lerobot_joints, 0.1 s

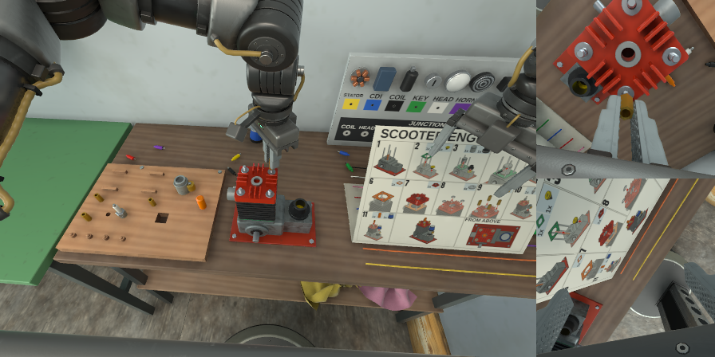R joints 140 46 -131 125 -70 25 -150, 428 -341 266, 0 0 -100, -76 -65 0, 110. L joints 114 1 -109 96 -69 22 128, 490 12 200, 0 0 -100, 83 55 0, 12. Torso joints 743. Base. Camera 125 3 607, 61 3 -79, 5 -100 0
{"right_j1.pos": 139.7, "right_j2.pos": 45.7, "right_j3.pos": -131.4, "right_j4.pos": 124.6, "right_j5.pos": -69.6, "right_j6.pos": 25.4, "right_j7.pos": -149.7, "right_grip.pos": 100, "left_j1.pos": 113.6, "left_j2.pos": 0.9, "left_j3.pos": -109.1, "left_j4.pos": 95.6, "left_j5.pos": -68.8, "left_j6.pos": 21.8, "left_j7.pos": 128.3, "left_grip.pos": 11, "t1.pos": 742.6, "forward.pos": 0.0, "left.pos": 0.0, "turn_left.pos": 0.0}

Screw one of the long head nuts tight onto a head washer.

{"right_j1.pos": 139.7, "right_j2.pos": 45.7, "right_j3.pos": -131.4, "right_j4.pos": 124.6, "right_j5.pos": -69.6, "right_j6.pos": 25.4, "right_j7.pos": -149.7, "right_grip.pos": 100, "left_j1.pos": 112.7, "left_j2.pos": 0.7, "left_j3.pos": -109.4, "left_j4.pos": 95.6, "left_j5.pos": -68.5, "left_j6.pos": 20.9, "left_j7.pos": 128.4, "left_grip.pos": 0, "t1.pos": 742.6, "forward.pos": 0.0, "left.pos": 0.0, "turn_left.pos": 0.0}
